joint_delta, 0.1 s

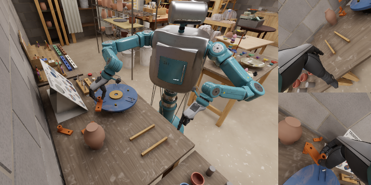R joints 89 37 -80 87 45 -94 88, 617 -267 175, 1 -1 -100, 74 -67 1, 15, tips 16 29 124, 24 59 126, 7 60 125. L joints 48 55 -46 121 49 -71 31, 484 218 112, 0 -1 -100, -92 39 0, 72, tips 15 12 123, 16 -106 124, 6 -44 74. Torso joints 289. Base. Camera 1059 223 706, -70 -37 -61, -48 87 3

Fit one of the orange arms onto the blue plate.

R538515495562545510452485t502516495i498491497m500494497 L502501501502501497501499t500499501i500501500m500500501 T498
